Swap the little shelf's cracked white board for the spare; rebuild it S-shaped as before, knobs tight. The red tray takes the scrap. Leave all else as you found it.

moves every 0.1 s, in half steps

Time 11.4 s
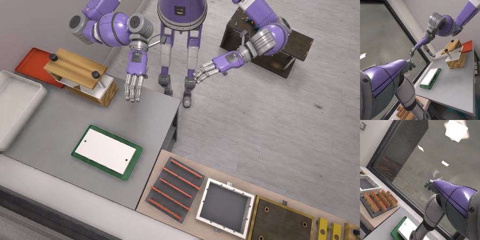C570 R470660336495588453491452412096t515463606i521629607m504631608r487630604e407655404 L535663353461591483583542536096t515536607i521370607m504370608r487369604e616665417

R508522514512504497500
R504508505506502500500
hold
R500500500
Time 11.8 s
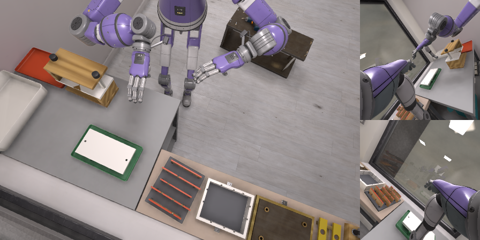C570 R472663338495591458489458410096t515463606i521629607m504631608r487630604e408656403 L535663353461591483583542536096t515536607i521370607m504370608r487369604e616665417

hold
hold
B500498497
B501494488
B503488476
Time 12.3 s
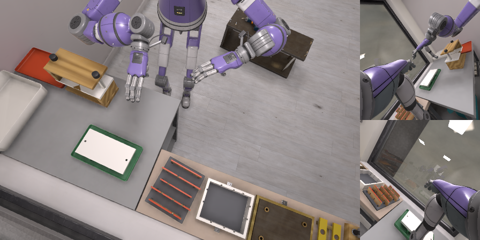C570 R468663339494590458488457410096t515463606i521629607m504631608r487630604e407656404 L532663353461591484584542534096t515536607i521370607m504370608r487369604e615665415

B504482463
B505476452
B505471442
B506467434
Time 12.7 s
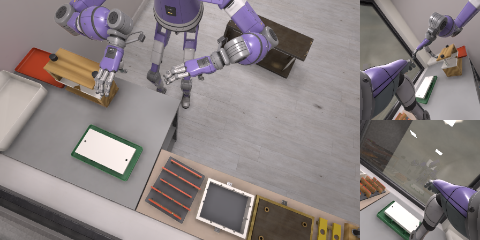C570 R440663345488590459475457413096t515463606i521629607m504631608r487630604e390656417 L505663350459591490588542522096t515536607i521370607m504370608r487369604e599665402

B506464428
B507462424
B507461423
B506462424
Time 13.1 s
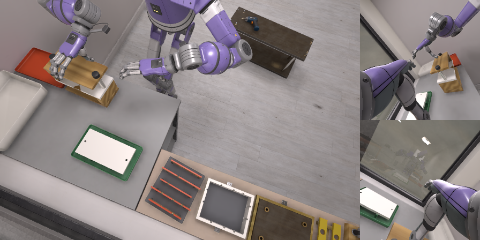C570 R400663362480591463457458420096t515463606i521629607m504631608r487630604e367656442 L464663353458591499591542503096t515536607i521370607m504370608r487369604e568665384

B506463426
B506466431
B506469439
B505473445
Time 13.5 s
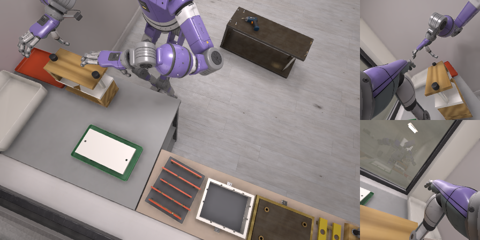C570 R368663384473591467443458430096t515463606i521629607m504631608r487630604e351656470 L430663363459591507590542486096t515536607i521370607m504370608r487369604e536665373

B504478456
B503485468
B502491481
hold
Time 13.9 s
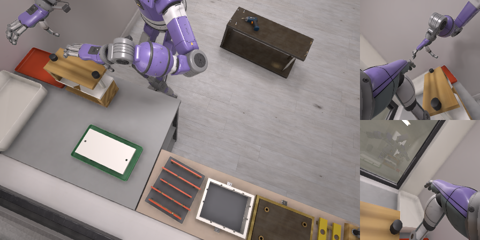C570 R356663395471591469437457435096t515463606i521629607m504631608r487630604e345656485 L416663369459591510588542478096t515536607i521370607m504370608r487369604e520665370

hold
hold
hold
hold
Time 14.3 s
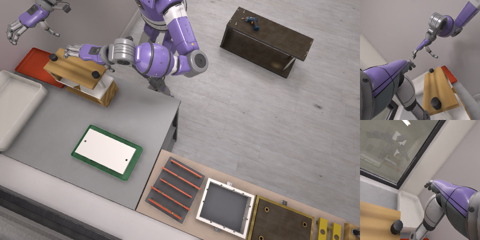C570 R357663395470591470437457435096t515463606i521629607m504631608r487630604e345656485 L416663369459591510588542479096t515536607i521370607m504370608r487369604e520665370

hold
hold
R502502499501504497500t500501501i500498501m500499501r500499501 L500502500497506499500t500499501i500502501m500501501r500501501
R501504497502510495500t500507506i500493506m500493506r500494506 L497504499496514495500t500493506i500507506m500507506r500507506
R502504495505516491500t500512509i500488510m500488510r500489510 L494506500493524492500t500488510i500512510m500512510r500512510
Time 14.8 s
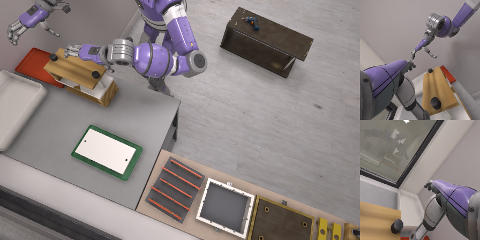C570 R357664395471591471435459436096t515465608i521627609m504629610r487629606e346656483 L416663369461591510588541474096t515535608i521372609m504371610r487371606e518665369

R504506494506520487500t500512509i500489509m500488510r500488509 L494506500491532488500t500489509i500511509m500512510r500512510
R504506494508524486500t500509506i500487509m500487509r500487509 L494506500489536487500t500492506i500513509m500513509r500512509
R504508494508526486500t500505503i500486508m500487508r500487508 L494506500489536487500t500495503i500513508m500513508r500512508
R506508493508526486500t500504502i500487507m500487506r500488507 L492508501489536487500t500496502i500513507m500513506r500513506
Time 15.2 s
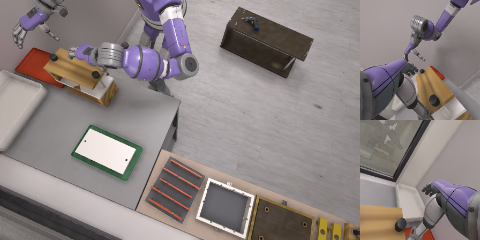C570 R358665394476595480422469446096t515477617i521612621m504613622r487614618e348657474 L415665369471595512582531451096t515523618i521387621m504387622r487386618e508664365

R506508493507526484500t500504502i500487504m500487503r500488504e507480458 L492508501489536489500t500496502i500513505m500513504r500513504
R505508491507526484500t500505503i500489502m500488501r500488501e488438470 L493508503489534489500t500495502i500513502m500512501r500512501
R503508492509526484500t500507504i500491501m500488500r500488500e482414475 L493508503489536487500t500492504i500509501m500512500r500511500
R502508495509526484500t500507504i500490500m500487500r500488500e487418477 L493508503489536487500t500491504i500510500m500511500r500512500
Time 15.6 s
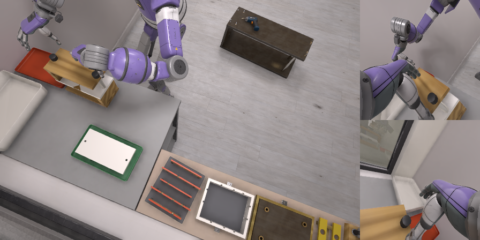C570 R359667393483598489410480461096t515483621i521597625m504597625r488598621e348647467 L414667369482598510568520430096t515517621i521404625m504403625r487402621e497662361

R502508495507526484500t500510504i500488500m500488500r500488500e497434475 L492510501489536487500t500489504i500512500m500512500r500513500
R504506494507526484500t500512502i500488500m500488500r500488500e501444476 L493508503489536487500t500489502i500512500m500512500r500513500
R504508494507526484500t500511501i500488500m500488500r500488500e506456476 L493508503489536487500t500492501i500512500m500512500r500512500e454476488
R503520497508524486500t500509500i500495500m500495500r500495500e508478477 L494516502489534487500t500490500i500505500m500505500r500505500e465472488
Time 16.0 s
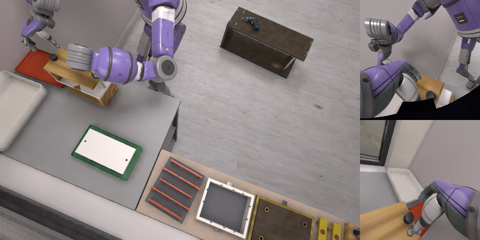C570 R360669392493600496403492477071t515497625i521583625m504582625r488583621e347636463 L413669370492600506549509413072t515504624i521417625m504417625r487417621e487659359

R501530497506522489500t500510500i500495500m500495500r500495500e509494484 L494522502489532489500t500488500i500505500m500505500r500505500e474470489
R501538497505516490500t500513500i500497500r500497500e505498490 L497534503493526492500t500488500i500503500m500503500e484480493
R499534498503510492500t500513500e502494495 L498540501495518493500t500488500e490494497
R500522500t500507500i500499500m500500501e499494498 L500530500497510497500t500496500i500503500m500502500
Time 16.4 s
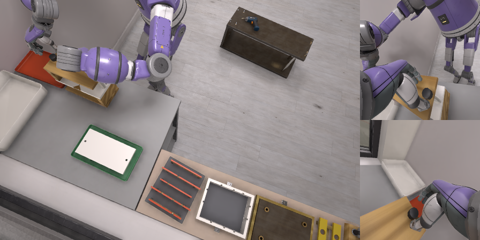C570 R361675392499600500401499489055t515508624i521578625m504578625r488579622e349634460 L413674370499600501534501406056t515492624i521422625m504422625r487422621e483655357

Rt500512499i500492499m500496499 L500512500t501480498i500513498m500507499
Rt500501500i500499500m500499500 L500502500500500500500t500497500i501500500m499500500
Rt500506500i500497500m500498500 L500500500t500489499i500503500m500502500
Rt499500500i500503500m500501500r500498500 L500502500t499504501i500494501m500498501r500501500
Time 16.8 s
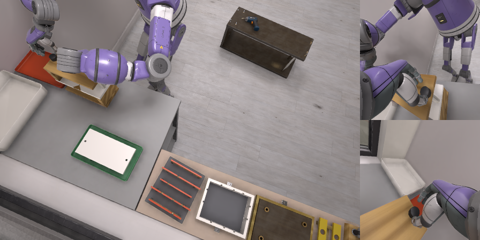C570 R361676392500600500401500489044t515516624i521575625m504576625r488578622e348634460 L413677370500600500531500405040t515480624i521426625m504425625r487422621e483655357

R500510500t500501500i500501500 L500510500t500502500m500499500
R501520502r500499500e499498503 L500518500m500499500
R501524502e499494503 L500524500r500501500
R501524502e499494503 L500524500
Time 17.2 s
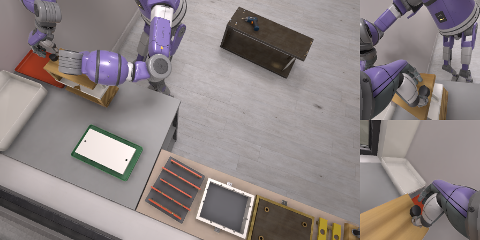C570 R361680392500600500401500489044t515517624i521576625m504576625r488577622e348633460 L412680370500600500531500405044t515482624i521424626m504424625r488423621e483656358

R501524502e499498503 L500526500
R501524502t500503500i500498500m500498500r500497500e500496500 L500524500t500497500i500503500m500503500r500502500
R498514501t500508500i500492500m500492500r500492500e498490501 L500514500t500492500i500509500m500509500r500508500
R498506501500498500500t500512500i500488500m500489500r500488500e498486501 L500506500500498500500t500488500i500512500m500512500r500512500
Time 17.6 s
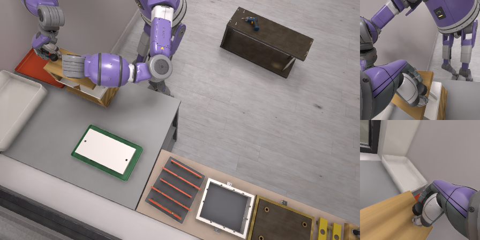C570 R361684392500600500401500489039t515520624i521573625m504574625r488574622e348633461 L412684370500600500531500405038t515480624i521427626m504427625r488426621e484658359

R500500500500496500500t500511500i500489500m500489500r500489500e498484501 L500500500500496500500t500489500i500508500m500511500r500511500
R500498500500490500500t500503499i500499499m500501500r500496500e495484509 L500498500500490500500t500493499i500504499m500502499
R500500500500454500500t501511497i500494498m500500499e480484538 L501500502500454500500t501483495i500509497m500503498r500503500
R503500501500412500500t502522492i499488496m500497498r500501500 L501500502500412500500t503472489i499515494m501507496
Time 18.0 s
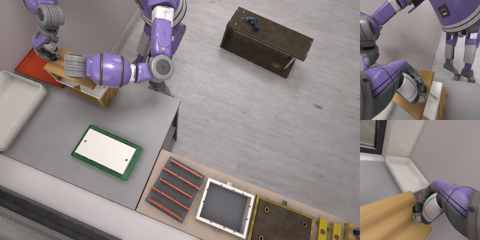C570 R361684392500600500401500484027t515526624i521568625m504568625r488565622e347629463 L412684370500600500537500407026t515474625i521434626m504433626r488436621e487659359

R501498504500388500500t502527490i499485496m500494498 L500500504500388500500t503475491i499514495
R499498503500384500500i499485495 L498498505500384500500t503476491i499515495
R497498503499384498500t501526490i500482494m501491497r500497500 L497498503500386500500t504475491i499516495m500509497
R496498501499386498500i500481494 L496498501500388500500t504475490
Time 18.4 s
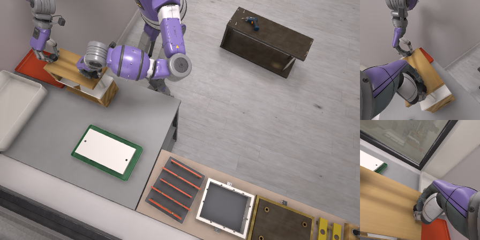C570 R361684393500600501448501414022t516530623i521567625m504567624r488565622e340629482 L412684370501600500595499468023t514471624i521434625m504433625r488437621e504658361

R496498501499396498500r500497500 L496498501499396503500
R496498501500404500500m500491497 L496498501499404503500
R496498500499410498500 L496498500500412500500
R497498499499412498500e502506493 L496498500502412499500
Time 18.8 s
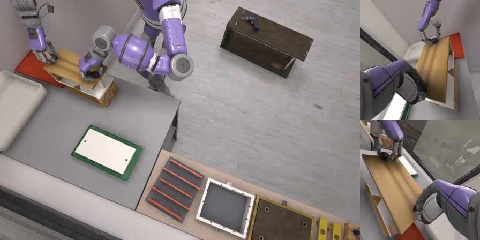C570 R361684393500600501514501401022t516530623i522566625m504567624r488562622e339629489 L412684371500600500594500534022t515471623i521434625m503433625r488437621e504661362

R497498499499414498500 L496498500500414500500
R497498499500420500500 L497498499500420500500
R497498499499430498500 L497498499499430498500e428518503
R499498498499436498500 L497498499499436498500e433500494
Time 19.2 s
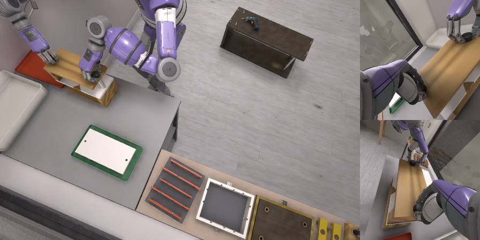C570 R360684393500600500564500423022t516530623i522566625m504567624r488562622e340633483 L412684371499600500562500579022t515471623i521434625m503433625r488437621e491666363

R499498498500440500500t501522493i499486496m500493498 L497498499499442498500t503480493i499513496m501507497e444460477
R499498498500462500500t500508498i499495499m500497499 L499500498501462497500t501492498i500505499m500503499e467446472
Rt500499500i500501500m500501500 Lt501500500i500499500m500499500e490456480
Rt500499500i500501500r500502500 L500498500501500497500t501501500r500498500
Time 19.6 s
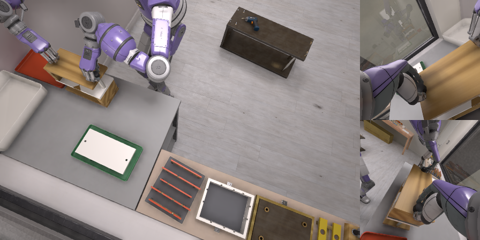C570 R360684393500600500582500443024t516528624i522567625m504567625r488562622e342634477 L411684370500600500538500593024t514472624i521434625m503433625r488437621e484659359

R499500498501506502500t500499500i500502500m500502500r500503500 L500500500500508500500t501501500i500498500m500498500r500497500e510480492
R500500500501540502500t499499500i500502500m500503500r500504500 L500500500500540500500t500501500i500498500m500498500r500496500e545474489
R500500500501580502500t499495500i500505500m500506500r500506500 L502500499502578499500t500505500i500495500m500495500r500494500
R503500501500598500500t499490500i500509500m500508501r500512500 L504498500500598500500t500510500i500492500m500493500r500489500
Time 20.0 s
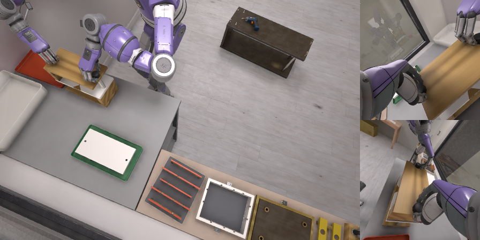C570 R360684393499600501565501424030t516526624i522570625m504571625r488566622e340633483 L411684371500600500561500580030t515475624i521431625m503430625r488433621e492654357

R504498500497596499500t499491500i499509499m500505500 L504500500500598500500t500511500
R504498499497592499500t499495500i499504500 L504500500500594500500t500506500
R500500500500590500500i499500500e499494509 L502500499501590502500t500501500m501499500
R499502498500592500500 L502500499501590502500
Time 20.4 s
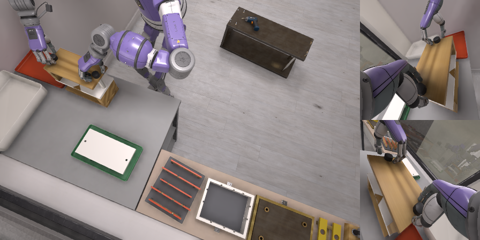C570 R361684393500600501505501400044t515518624i521577625m504576625r488576622e339629489 L412684371501600500597499526045t515484624i521424625m504424625r487423622e507648358

R499500498498598501500 L503500497503598501500
R500500496498604501500 L503500497502604499500
R499500496498610501500e516502425 L500498496501608502500
R499500496500614500500 L499500498501614502500
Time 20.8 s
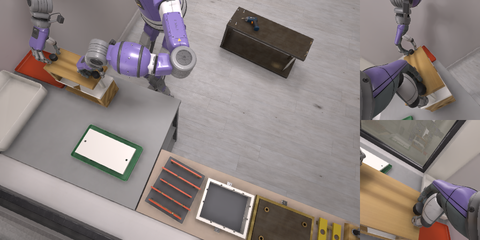C570 R361684393500600500439500421043t515518624i521576625m504576625r488577622e341630480 L413684370501600500590499457044t515483624i521424625m504424625r487423621e505647357

R497498499500616500500 L501500497501616502500
R500502500503614501500r500499500e539508401 L501500497500614500500
R500500500503586501500t500506500i500494500m500495500r500494500e534492422 L499498498500586500500t500494500i500506500m500506500r500506500
R500500500503542501500t500511500i500489500m500489500r500488500e519482460 Lt500488500i500511500m500511500r500512500
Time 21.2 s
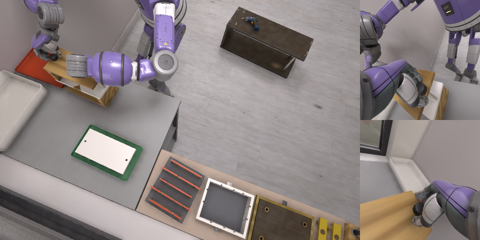C570 R361684392501600499402500478043t515518624i521576625m504576625r488576622e347631462 L412684370500600500541500409044t515483624i521424625m504424625r487423621e489649355

Rt500511500i500488500r500488500 Li500511500m500512500r500512500
R501500502501498502500t500501500i500499500m500501500r500496500e501482497 Lt500491500i500505500m500505500r500505500
R501502502500470500500t501508498i500496499m501500500r500498500e489480521 L501502502499470498500t500502500i499500500m499500500r500505500
R501502502502428499500t502520494i500489497m501497499 L501502502499426498500t501490497i499506498m500503498
